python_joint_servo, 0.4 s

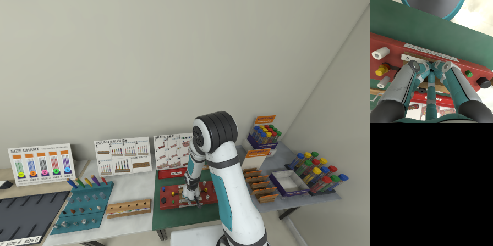R joints -17 33 138 2 9 -38, 375 99 90, 0 0 -100, 60 80 0, 10, tips 0 -13 147, 12 -3 147, 7 11 147, -8 11 147, -11 -4 147. Torso joints 755. Base. Camera 27 178 957, 80 -9 -59, -11 -99 0
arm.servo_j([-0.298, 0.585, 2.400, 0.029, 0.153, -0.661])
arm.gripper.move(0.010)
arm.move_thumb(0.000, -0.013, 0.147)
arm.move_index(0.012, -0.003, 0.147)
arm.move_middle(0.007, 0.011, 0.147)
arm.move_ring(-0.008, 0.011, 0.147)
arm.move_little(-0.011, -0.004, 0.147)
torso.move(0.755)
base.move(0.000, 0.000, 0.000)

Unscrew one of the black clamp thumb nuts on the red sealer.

arm.servo_j([-0.295, 0.607, 2.394, 0.033, 0.141, -1.539])
arm.gripper.move(0.008)
arm.move_thumb(0.000, -0.012, 0.147)
arm.move_index(0.010, -0.006, 0.148)
arm.move_middle(0.007, 0.009, 0.147)
arm.move_ring(-0.007, 0.009, 0.146)
arm.move_little(-0.011, -0.005, 0.147)
torso.move(0.754)
